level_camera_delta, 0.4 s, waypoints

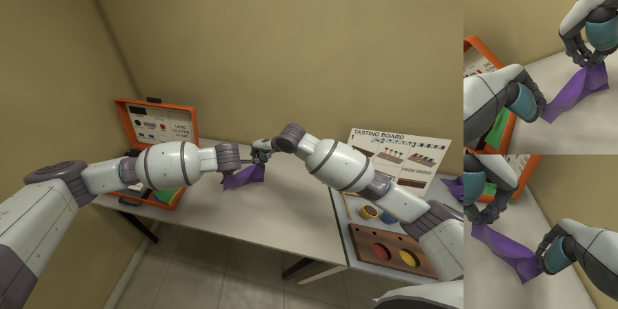R 134 573 519, 1 100 0, -52 1 86, 0, tips 24 49 151, 30 69 153, 5 60 154. L -19 570 449, 0 100 -1, 21 0 -98, 0, tips 20 -41 152, 28 -60 154, 6 -63 152. Base. Head -5 45. Camera 1524, 0 71 71, 100 0 0

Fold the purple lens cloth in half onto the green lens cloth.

R477500500500493500500t501517493i499488495m501492495 L482500490501493500500t504476492i501517492m500504498 B500500500
